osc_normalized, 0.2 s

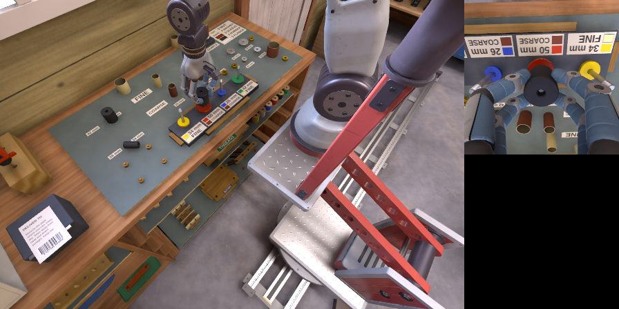R 646 134 925, 0 1 -100, 2 100 1, 26, tips 19 -21 146, 18 21 146, -18 20 146, -18 -21 146. Base. Camera 228 465 1444, 32 -38 -87, -75 -66 1

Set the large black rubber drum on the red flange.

[-0.001, 0.000, -0.081, 0.000, 0.000, 0.000, 0.83, 0.000, 0.000, 0.000, 0.000, 0.000, 0.000, 0.000, 0.000, 0.000, 0.000, 0.000, 0.000, 0.000, 0.000, 0.000]
